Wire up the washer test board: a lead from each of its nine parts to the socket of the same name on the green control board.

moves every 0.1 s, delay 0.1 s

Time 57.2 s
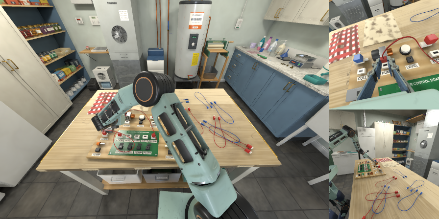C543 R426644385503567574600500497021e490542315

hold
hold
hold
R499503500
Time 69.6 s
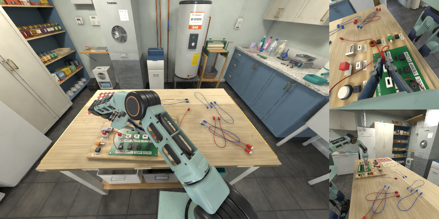C543 R462642354575566497496500400011e480559318

R497509504500500499500
R498509502
R499509501
R499508500
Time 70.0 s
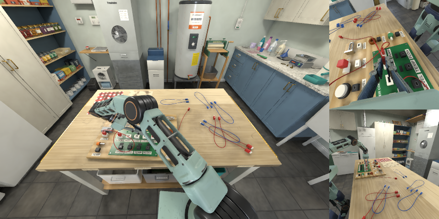C543 R461646355576565497496500400011e478564319

R500507500
R500506500
R500505500
R500505500
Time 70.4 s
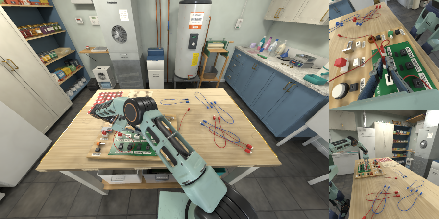C543 R460649355576565497496500400011e477566319

R500507501
R500509501
R500512501
R500514501
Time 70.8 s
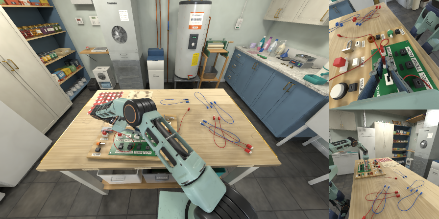C543 R460650355576564497496500400011e476568319

R500515501500499501500
R500513500
R500512501
R500507501
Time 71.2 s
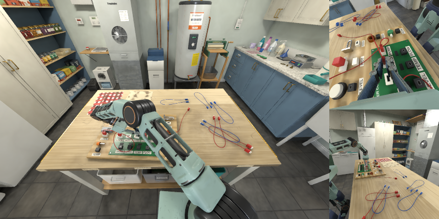C543 R460651356577564498496500400011e475569320

R500503501
R500502501
hold
hold
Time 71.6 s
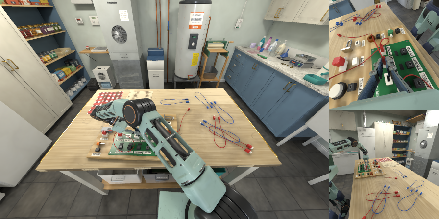C543 R460651355576565497497500400011e476568319

R500500500500500500500
hold
hold
hold
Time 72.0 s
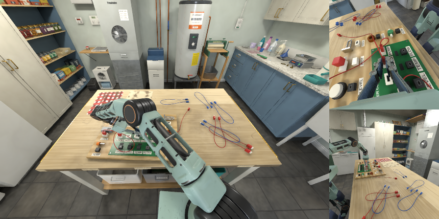C543 R460651355576565497497500400011e476567319

R500500500500500500512
hold
hold
hold
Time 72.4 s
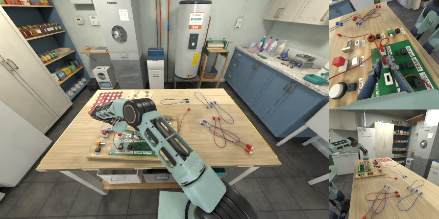C543 R460651355576565497497500400023e476567319

R496497501
R485488501
R479475501501501500500
R481458502503501501500
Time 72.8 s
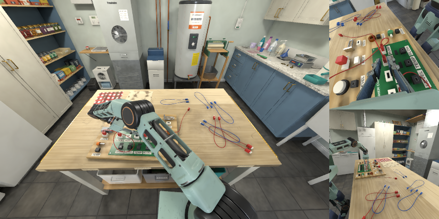C543 R456647355576565497496500400023e474569318

R493452506507503502500e497476489
R510462513514508503500e510464492
R524481518519511504503
R533492523521512505500
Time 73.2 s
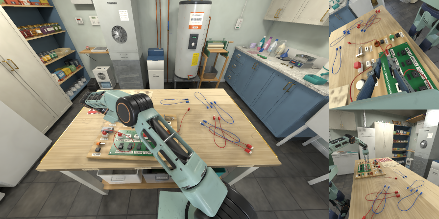C543 R456630359574568501488515402023e474560314

R536497525522513506500
R536499526522513506500
R535500525521513506500
R534500525520513507500
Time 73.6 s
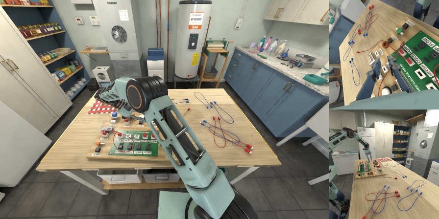C543 R471629370569572511467543416026e485545313

R535499526520513508500
R536499526520513508500
R534500524519513509500
R534500524519513509500
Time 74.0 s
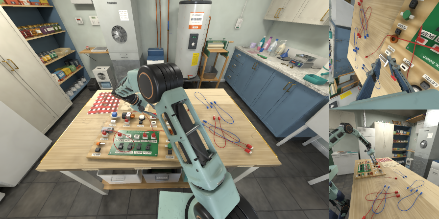C543 R487629381563575520447560441026e495535312

R536499526519514509500
R535499525519513510500
R535499525518513511500
R536499525518514511500
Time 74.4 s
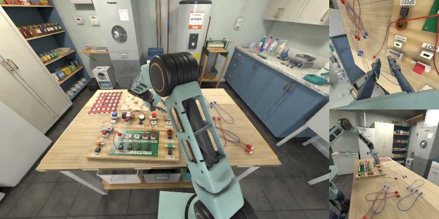C543 R503629392557577529428563472026e503529310

R535500525518514512500
R534501525518514512500e518494500
R535500525517514512500
R536502525517514513500
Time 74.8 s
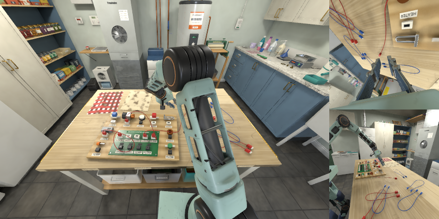C543 R518629403550578539415552505026e510525310

R534504524516513513500
R534507524516514514500
R534512524516514514500
R533516523515514515500
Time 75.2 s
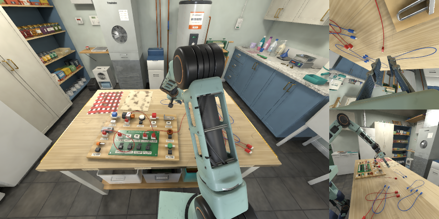C543 R533631414543577547411529534026e516525311

R531520522514512514500
R527527519512510512500
R519532514509507509500
R509528508505504504500
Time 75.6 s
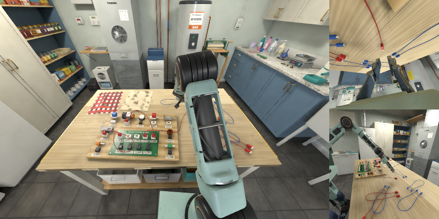C543 R546641423537575555415503553026e517531317

R502520503
R500510501
hold
hold
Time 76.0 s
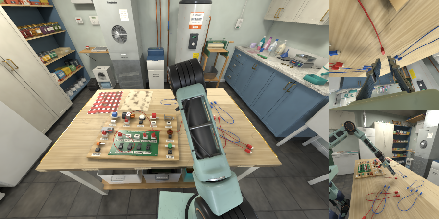C543 R548648424537574556416500554026e512537322

hold
R502512504
R505523507
R504526508
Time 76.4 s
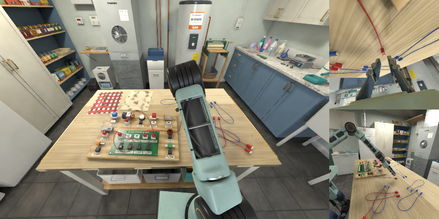C543 R549652426537574556416500554026e512539323

R503521506500499501500
R502516503
R502511501500500500500
R499505501
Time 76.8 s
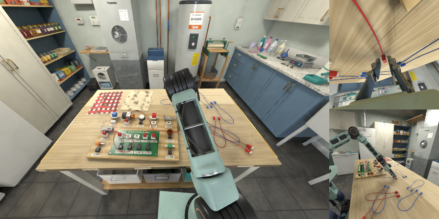C543 R550661428536575556416500554026e510547328

hold
hold
R501500500500500500474
hold
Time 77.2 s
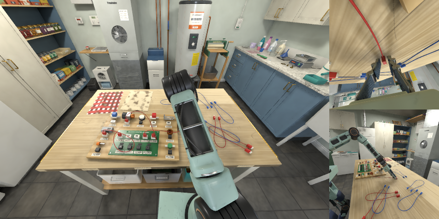C543 R550661428536574556416500554026e509548328

hold
hold
hold
hold
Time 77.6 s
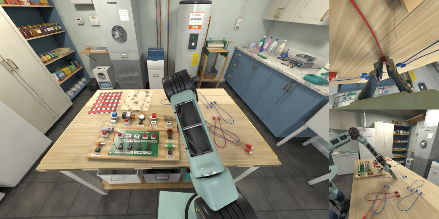C543 R550661428536574556416500554011e509548328

hold
hold
R498485499
R495469498500500501500
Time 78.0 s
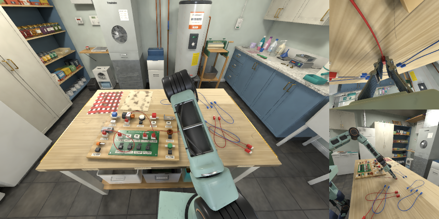C543 R550661428536574556416500554011e509548328

R483459494499501505500
R472457489498503509500
R460458485497504513500
R455462482497505514500
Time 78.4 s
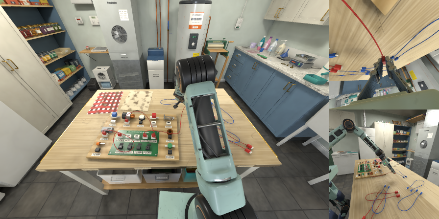C543 R541643424531578555418493556011e518534321

R452462481497505515500
R451463481496505515500e518479478
R451463481496505515500
R452463481495506515500
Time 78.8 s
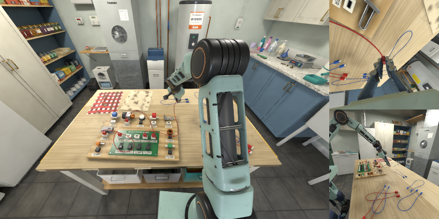C543 R521626416517585549425479563011e526522310

R450464481495506515500
R449465481495506515500
R450466480495506515500
R449466480494506515500
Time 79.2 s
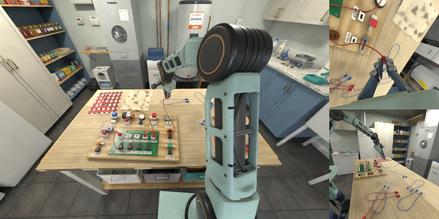C543 R500611407502590543437468571011e528517302

R448467480494506515500
R448469480494506514500
R447469480493506514500
R447469479493506514500
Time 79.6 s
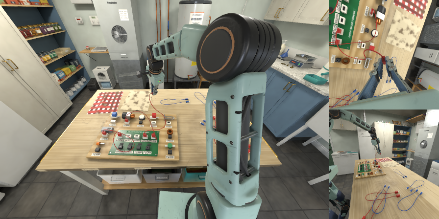C543 R477597398486593535451463579011e526514298

R446472479493506514500
R446477481492506514500
R442484482491506516500e494506509
R440494485490507516500e494508513
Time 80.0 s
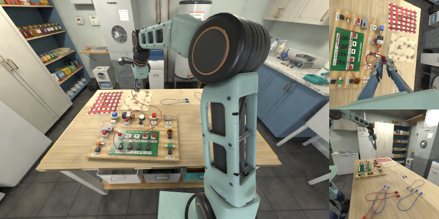C543 R454585390470591527467464587011e522514297

R441507489489508517500e491512518
R444521493489507517500
R450535499489507516500
R457544503489507515500
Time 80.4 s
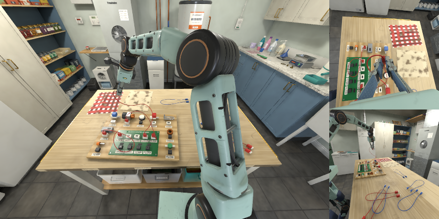C543 R428590385450585516485473595011e518519305

R462551507490506514500
R467553509491505513500
R469554509491505512500
R470554509491505511500
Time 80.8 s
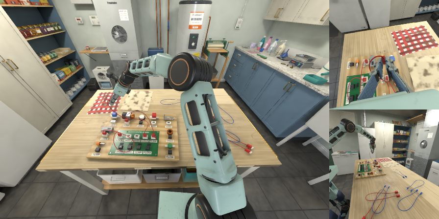C543 R412612388436576508497487599011e514533318

R472553508492504510500
R475552507493503509500
R485545505496502505500
R496536502499501502500
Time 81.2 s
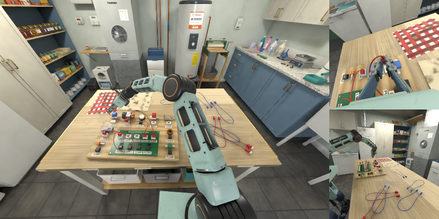C543 R400634391426567502503500600011e510553331

R501522500e504515507
R502513501
hold
R500501500
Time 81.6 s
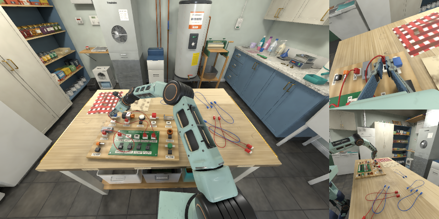C543 R400643391425567503503500600011e511561335

hold
hold
R505501499500500501500
R510502499500500502500
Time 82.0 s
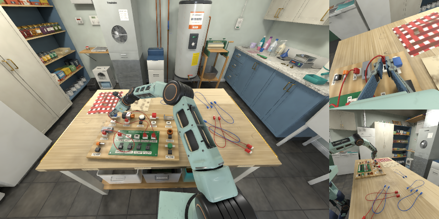C543 R400643391425567503503500600011e511561335

R513501499500500502500
R511502498
R506506499
R502510500
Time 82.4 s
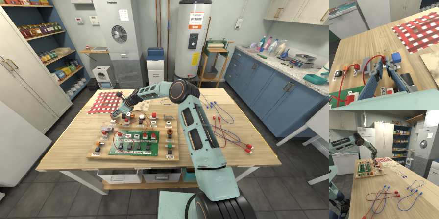C543 R405644391424565503503500600011e516560336

R500513500
R500513500
R499509500
R499504500
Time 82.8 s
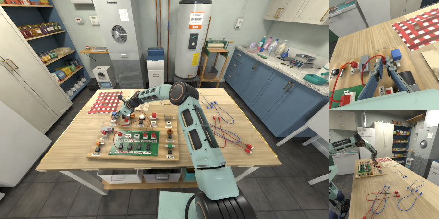C543 R405649391424565502503500600011e516563337

R497501498
R495501497
R494500497
R495500497
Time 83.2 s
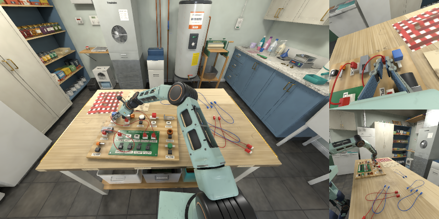C543 R403650390424565503503500600011e515564337

R496500497
hold
hold
hold
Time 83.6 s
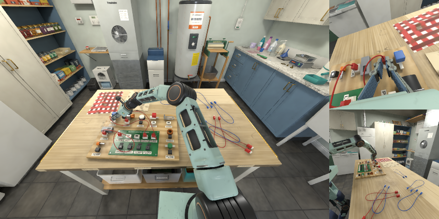C543 R402650389424565503503500600011e514564337

hold
R499500500501500500500
hold
hold
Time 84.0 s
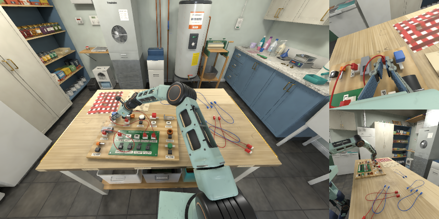C543 R402650389424565503503499600011e514564337

R500501500
R500503500
R500504500
R500506500
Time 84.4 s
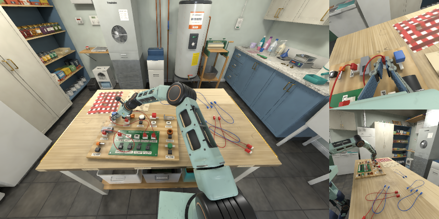C543 R401651389424565503503499600011e514564337

R500507500
R500511500
R499513500
R499516500
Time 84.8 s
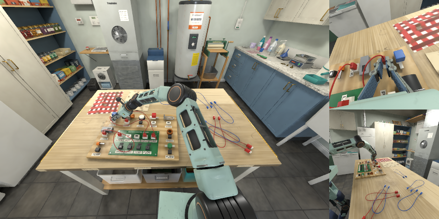C543 R401652389423564503503499600011e514565338

R499517500
R499517500
R499516500
R499508500
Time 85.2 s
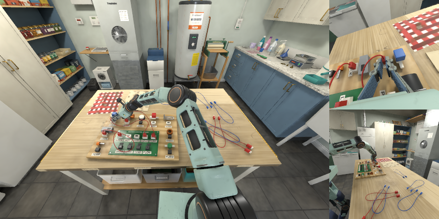C543 R401653390423564503503499600011e514567339

R499503500
R499502500
hold
hold
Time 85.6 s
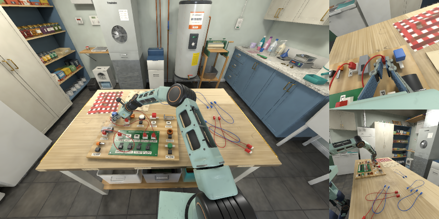C543 R402653389424565503503499600011e514566338

R500500500
hold
hold
hold
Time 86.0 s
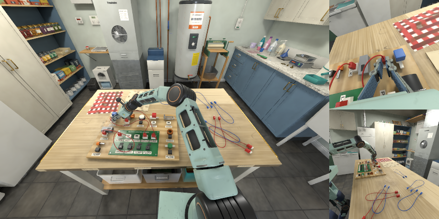C543 R402653389424565503503499600011e514565337

R500500500500500500512
hold
hold
hold
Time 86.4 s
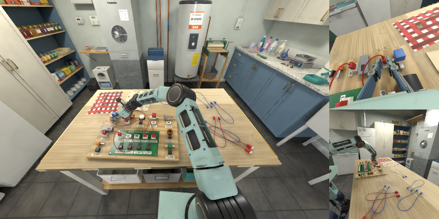C543 R402653389424565503503499600023e514565337

R504497500
R514487499
R522473499
R524456500499501499500
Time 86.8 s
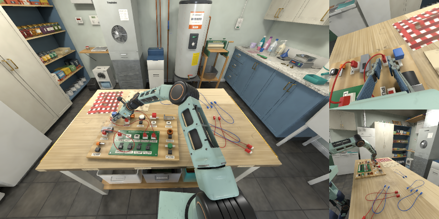C543 R406649389424565504504499600023e517563337

R525452502498502498500
R536460506497506496500
R549473511495509494500
R558486513495510494500
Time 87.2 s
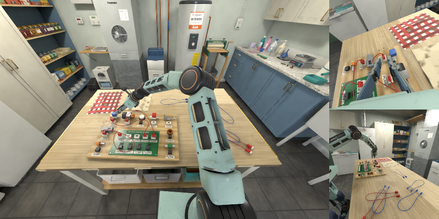C543 R420631391427568507511501599023e525546330

R561497514495510494500
R564501516495510494500e523485489
R563500515495510494500e522487489
R563500515496511495500
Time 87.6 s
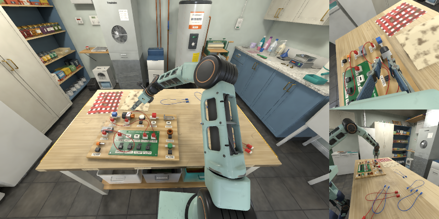C543 R447629397435575513527507596023e534536324

R563500515497511495500
R564500515497511495500
R563500515496511495500
R563500515497512495500
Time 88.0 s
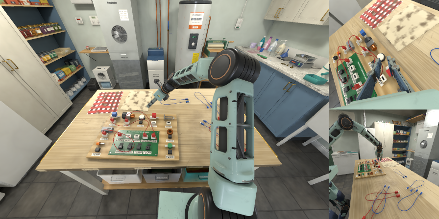C543 R475628403443580519543509590023e542531319

R564500515497512495500
R564500514498512495500
R563501515498512496500e514499495
R564502515498513496500e516501497
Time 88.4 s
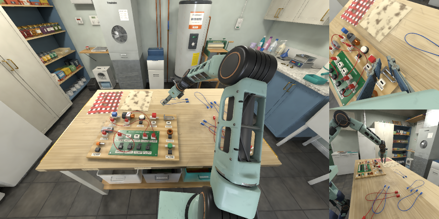C543 R502628410452584526559509580023e547528316

R564503515499513496500
R562503515500512497500
R562504515500512497500
R563505515500513497500
